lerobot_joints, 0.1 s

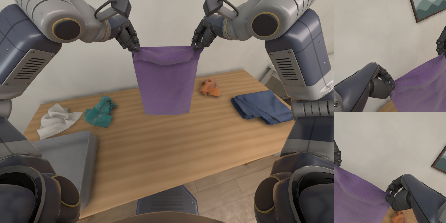R joints 40 93 -46 104 61 -84 53, 538 -105 1252, 37 30 -88, 91 7 41, 1, tips 18 45 122, 23 60 125, 4 61 125, -12 55 122, -28 57 109. L joints 47 101 -53 106 67 -77 61, 530 109 1253, 39 -28 -88, -91 3 -41, 0, tips 18 -45 122, 18 -62 126, 3 -55 124, -12 -51 122, -27 -53 109. Torso joints 571. Base. Head 0 52. Camera 109 0 1425, 62 0 -79, 0 -100 0
{"right_j1.pos": 39.8, "right_j2.pos": 92.8, "right_j3.pos": -46.4, "right_j4.pos": 103.8, "right_j5.pos": 60.8, "right_j6.pos": -83.7, "right_j7.pos": 53.0, "right_grip.pos": 1, "right_thumb_x.pos": 17.9, "right_thumb_y.pos": 45.0, "right_thumb_z.pos": 121.6, "right_index_x.pos": 23.2, "right_index_y.pos": 60.5, "right_index_z.pos": 125.4, "right_middle_x.pos": 3.8, "right_middle_y.pos": 60.7, "right_middle_z.pos": 125.0, "right_ring_x.pos": -12.5, "right_ring_y.pos": 54.7, "right_ring_z.pos": 121.8, "right_little_x.pos": -28.0, "right_little_y.pos": 56.6, "right_little_z.pos": 109.1, "left_j1.pos": 47.0, "left_j2.pos": 101.2, "left_j3.pos": -53.1, "left_j4.pos": 106.0, "left_j5.pos": 66.6, "left_j6.pos": -76.9, "left_j7.pos": 60.9, "left_grip.pos": 0, "left_thumb_x.pos": 17.6, "left_thumb_y.pos": -45.1, "left_thumb_z.pos": 122.2, "left_index_x.pos": 18.1, "left_index_y.pos": -61.7, "left_index_z.pos": 126.5, "left_middle_x.pos": 3.5, "left_middle_y.pos": -55.3, "left_middle_z.pos": 124.2, "left_ring_x.pos": -12.4, "left_ring_y.pos": -50.8, "left_ring_z.pos": 121.7, "left_little_x.pos": -27.4, "left_little_y.pos": -52.8, "left_little_z.pos": 109.3, "t1.pos": 571.0, "forward.pos": 0.0, "left.pos": 0.0, "turn_left.pos": 0.0, "pan.pos": -0.1, "tilt.pos": 51.7}

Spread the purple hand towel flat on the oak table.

{"right_j1.pos": 39.9, "right_j2.pos": 92.7, "right_j3.pos": -46.4, "right_j4.pos": 103.8, "right_j5.pos": 60.8, "right_j6.pos": -83.7, "right_j7.pos": 52.9, "right_grip.pos": 0, "right_thumb_x.pos": 19.6, "right_thumb_y.pos": 71.2, "right_thumb_z.pos": 106.4, "right_index_x.pos": 20.2, "right_index_y.pos": 39.9, "right_index_z.pos": 116.8, "right_middle_x.pos": 4.7, "right_middle_y.pos": 51.2, "right_middle_z.pos": 120.4, "right_ring_x.pos": -12.5, "right_ring_y.pos": 54.6, "right_ring_z.pos": 121.8, "right_little_x.pos": -28.0, "right_little_y.pos": 56.6, "right_little_z.pos": 109.2, "left_j1.pos": 47.0, "left_j2.pos": 101.2, "left_j3.pos": -53.0, "left_j4.pos": 106.0, "left_j5.pos": 66.6, "left_j6.pos": -76.9, "left_j7.pos": 60.9, "left_grip.pos": 0, "left_thumb_x.pos": 20.1, "left_thumb_y.pos": -73.8, "left_thumb_z.pos": 105.7, "left_index_x.pos": 19.9, "left_index_y.pos": -37.2, "left_index_z.pos": 116.6, "left_middle_x.pos": 4.6, "left_middle_y.pos": -46.9, "left_middle_z.pos": 120.0, "left_ring_x.pos": -12.4, "left_ring_y.pos": -50.8, "left_ring_z.pos": 121.7, "left_little_x.pos": -27.0, "left_little_y.pos": -53.4, "left_little_z.pos": 109.3, "t1.pos": 571.0, "forward.pos": 0.1, "left.pos": 0.0, "turn_left.pos": 0.0, "pan.pos": 0.0, "tilt.pos": 51.7}
